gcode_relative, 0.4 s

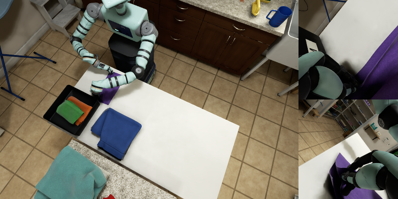R 420 35 820, 4 33 -94, -10 94 32, 0, tips 19 52 100, 18 61 105, 4 33 103. L 629 62 826, 4 25 -97, -11 96 24, 0, tips 10 -36 103, 18 -37 104, 3 -40 106. Base. Camera 912 630 2014, -34 -16 -93, -45 89 1

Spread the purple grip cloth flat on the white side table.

T1 G91 G1 X-0.5 Y-0.7 Z-1.2 A-0.5 B0.1 C0.0 S0.0
T1 M100 (thumb) -0.9 -4.7 2.1
T1 M100 (middle) 0.0 2.6 1.1
T2 G91 G1 X0.8 Y-2.4 Z-1.1 A-0.5 B0.2 C0.0 S0.0
T2 M100 (thumb) -1.9 3.0 3.9
T2 M100 (index) 0.5 -3.5 3.0
T2 M100 (middle) 0.2 -3.4 1.4
